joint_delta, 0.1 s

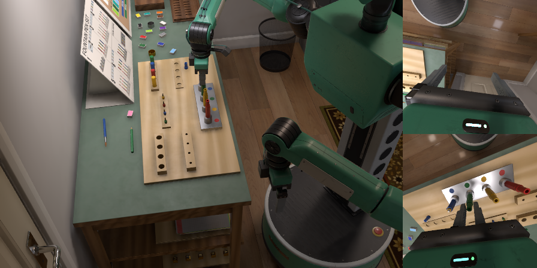R joints 59 90 -65 131 86 -87 76, 381 -423 130, -1 -1 -100, 56 82 -2, 18. L joints 90 43 -77 111 -86 102 -137, 532 178 244, 0 0 -100, 42 91 0, 110. Torso joints 592. Base. Camera 1037 690 1230, -34 -59 -73, -85 53 -4

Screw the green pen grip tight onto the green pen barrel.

R491500509501500500201500 B500500500
